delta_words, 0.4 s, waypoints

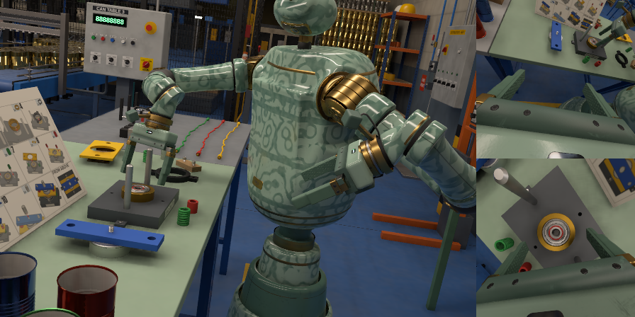R -192 382 1190, -16 95 -26, -86 0 50, 110. L 153 255 837, -76 59 27, 23 -14 96, 110. Base. Camera 470, 3 25 97, 99 -13 0

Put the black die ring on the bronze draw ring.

R right 10 up 55 away 55 tipnear 1 ccw 29 L right 0 B500500500
